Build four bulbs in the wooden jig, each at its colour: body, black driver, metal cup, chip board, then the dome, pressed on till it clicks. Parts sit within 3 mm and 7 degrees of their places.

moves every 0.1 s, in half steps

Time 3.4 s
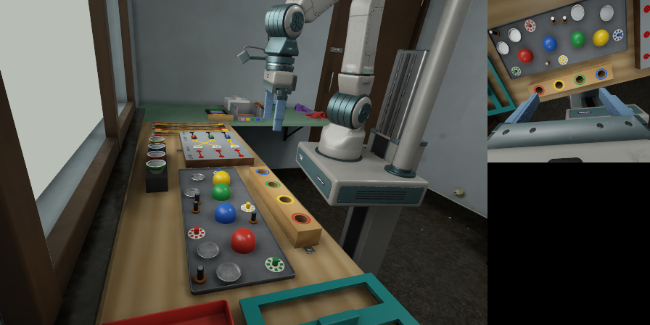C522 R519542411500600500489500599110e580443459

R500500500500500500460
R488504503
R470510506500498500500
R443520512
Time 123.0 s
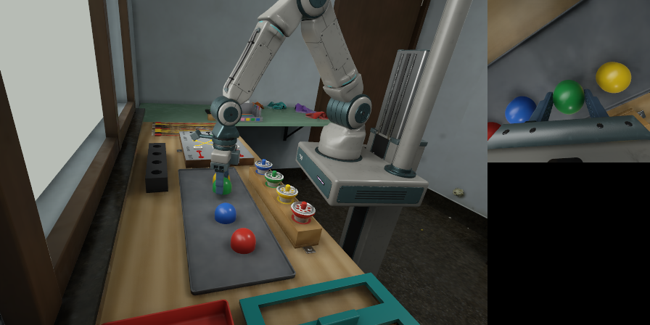C522 R488594419500600500516500599056e535464439

R552414506
R576424509
R595440508
R602456508
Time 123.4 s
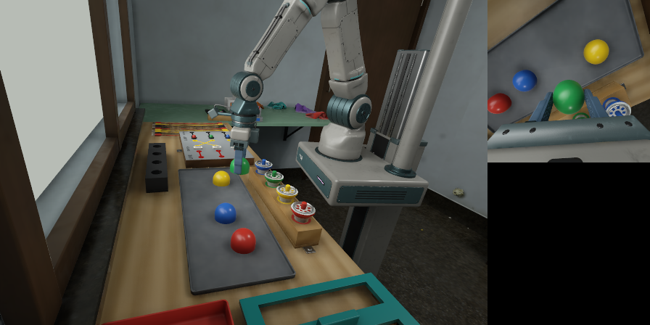C522 R503579420500600500516500599056e553452445

R608474509
R603488510
R581504508
R552514506
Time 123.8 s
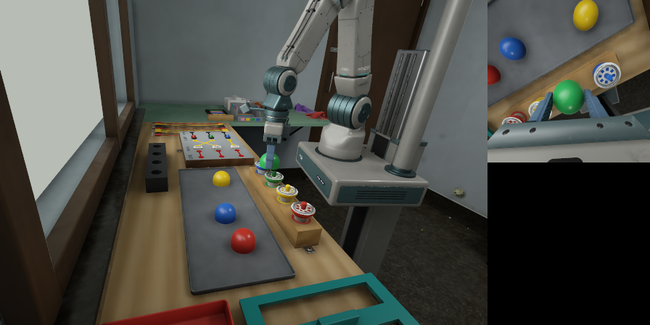C522 R523575422499600500516500599056e568446450

R526512502
hold
hold
hold
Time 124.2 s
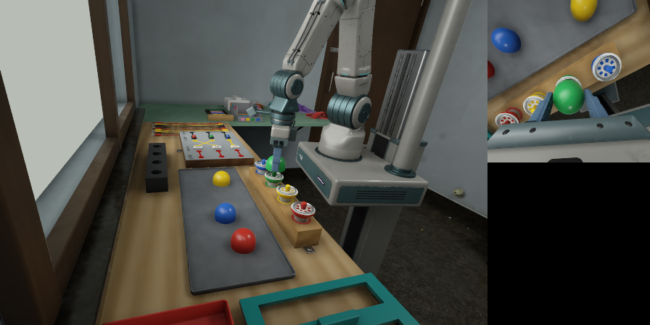C522 R527577422500600500516500599056e568446450

R499510498
R500520500
R500526500
R500526500
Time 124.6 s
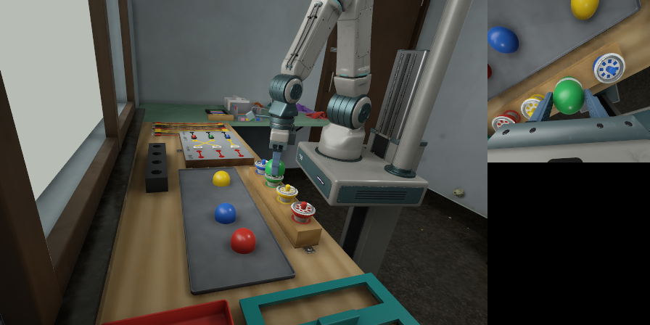C522 R527580422500600500516500599056e565447448

R500516500
hold
hold
R500500500500500500514
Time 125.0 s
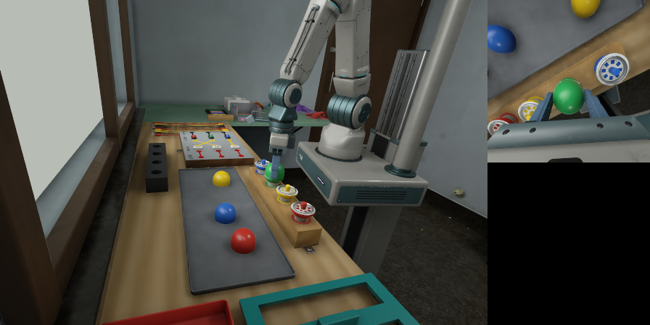C522 R527582422500600500516500599056e563448447

hold
hold
hold
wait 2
R500484500
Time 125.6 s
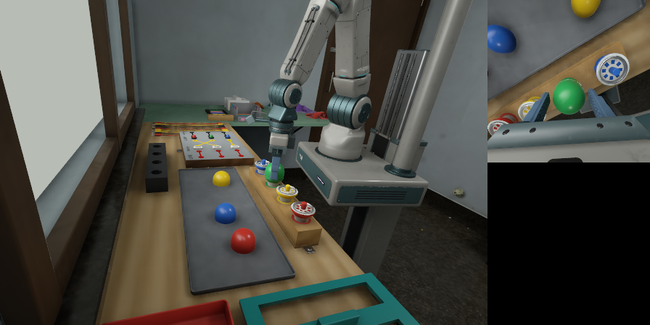C522 R527583422500600500516500599070e563448447

R498466501
R500454500
R500452500
R500468500
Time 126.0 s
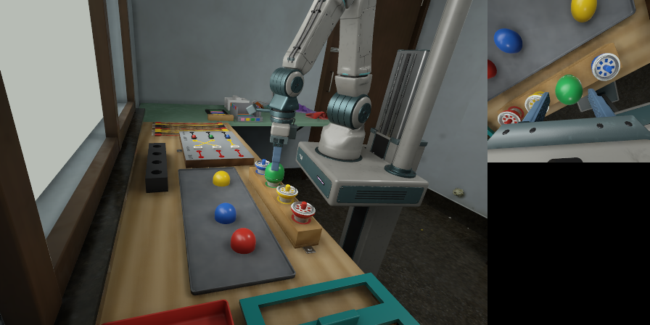C522 R526574422500600500516500599070e570445452

hold
hold
R500502500500500500460
R501500502500500500460
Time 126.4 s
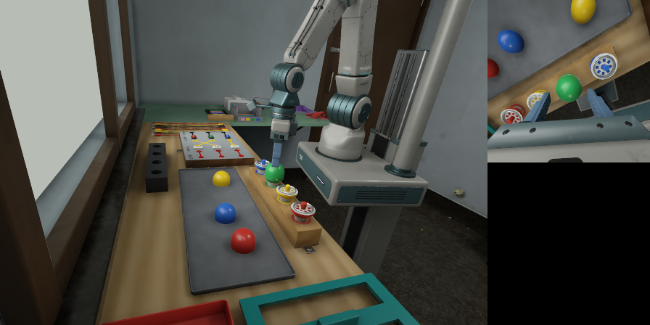C522 R526573422500600500516500599052e571445453

R500500500500500500460
R500500500500500500470
hold
hold
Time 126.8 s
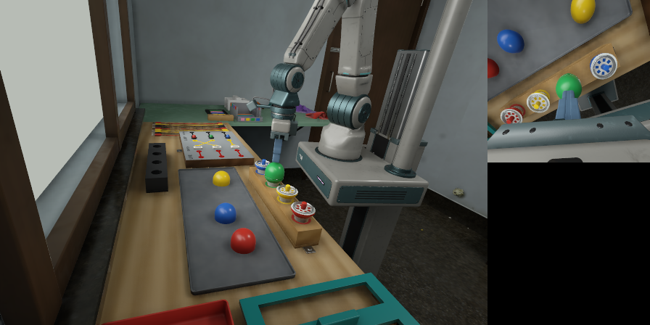C522 R526573422500600500516500599000e571445453

hold
R500508500
R500516500
R500518500
R500520500
